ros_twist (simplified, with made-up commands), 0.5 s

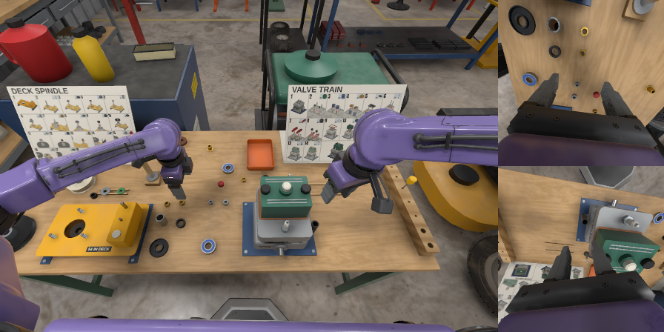R 386 -202 255, 6 3 -100, -34 94 1, 40. L 487 212 131, 0 0 -100, 100 2 0, 80. Base. Camera 124 1 715, 60 1 -80, 1 -100 0

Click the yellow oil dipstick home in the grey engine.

right_twist: {linear: {x: 0.094, y: -0.216, z: -0.046}, angular: {x: 0.06, y: -0.12, z: 0.30}}
right_gripper: {position: 0.040}
left_twist: {linear: {x: 0.000, y: 0.000, z: 0.000}, angular: {x: 0.00, y: 0.00, z: 0.00}}
left_gripper: {position: 0.080}
cmd_vel: {linear: {x: 0.000, y: 0.000}, angular: {z: 0.000}}
